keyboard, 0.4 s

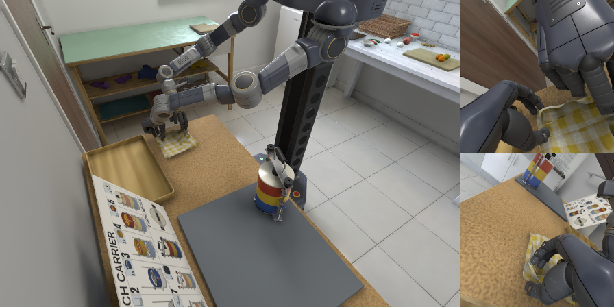R -207 677 896, 9 98 -19, 41 -21 -89, 29, tips 15 25 124, 23 69 125, 7 69 126, -10 41 65, -22 39 59. L -297 679 820, 0 100 0, 72 -1 -69, 29, tips 15 -25 124, 24 -69 126, 7 -69 125, -10 -41 66, -21 -39 59. Base. Camera 707, 1 69 72, 100 -2 0

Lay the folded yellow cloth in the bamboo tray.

R> d7 r38 w4 i4 e6 j2 ring 0 0 1 L> d15 r41 s7 q6 x1
